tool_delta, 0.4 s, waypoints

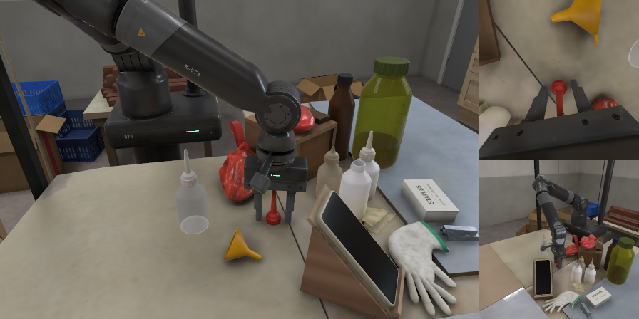R 55 419 515, -1 100 1, -99 -1 11, 46. Camera 435, -1 49 87, 100 3 0

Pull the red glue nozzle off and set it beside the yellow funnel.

R500500445501500500509
